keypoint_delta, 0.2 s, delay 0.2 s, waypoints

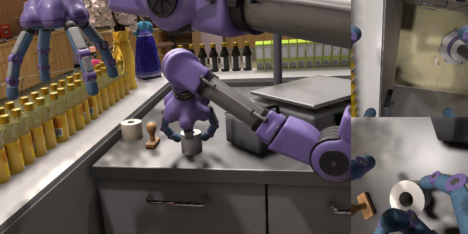R 11 403 1143, 4 84 54, -7 54 -84, 40, tips 0 -85 179, 37 0 181, 0 -26 113, -37 0 181. L -239 159 850, 0 100 0, 77 0 63, 195, tips 0 110 179, 110 0 179, 0 -110 179, -110 0 179. Camera 451, -2 29 96, 100 8 0

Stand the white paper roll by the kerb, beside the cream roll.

R491488500500498503499502495t500500500i485499495m500500501r514500495 L500500500
